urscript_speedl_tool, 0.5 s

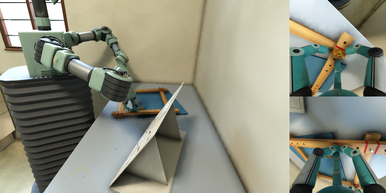R -59 456 838, 28 95 13, -83 17 53, 0, tips 0 -6 146, 2 4 145, -8 0 146. L -159 467 1169, 0 100 0, -89 1 46, 45, tips 0 29 132, 30 -17 131, -24 -14 132. Base. Camera 500, 1 41 91, 100 -1 0

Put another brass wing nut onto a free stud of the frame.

speedl(in_tool([0.000, 0.000, 0.000, 0.00, 0.00, 0.00]), a=5) # right
rq_move(200) # right
set_thumb([0.000, 0.000, 0.000]) # right
set_index([0.000, 0.000, 0.000]) # right
set_middle([0.000, 0.000, 0.000]) # right
speedl(in_tool([-0.003, 0.002, 0.004, 0.00, -0.01, -1.26]), a=5) # left
rq_move(179) # left
set_thumb([0.000, 0.000, 0.000]) # left
set_index([-0.008, 0.001, 0.001]) # left
set_middle([0.000, 0.000, 0.000]) # left
set_base([0.000, 0.000, 0.000])
